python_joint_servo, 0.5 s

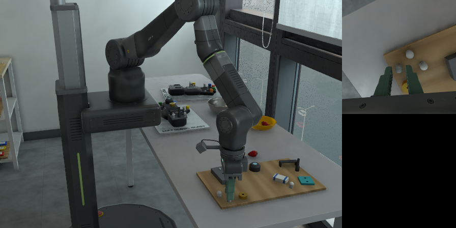R joints 65 69 68 0 44 -47, 257 -568 40, 0 0 -100, 30 95 0, 24. Torso joints 525. Base. Camera -165 -1411 637, 26 90 -35, 96 -28 0
arm.servo_j([1.128, 1.197, 1.181, 0.002, 0.760, -0.822])
arm.gripper.move(0.024)
torso.move(0.525)
base.move(0.000, 0.000, 0.000)

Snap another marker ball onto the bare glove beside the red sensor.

arm.servo_j([1.128, 1.221, 1.174, 0.002, 0.741, -0.821])
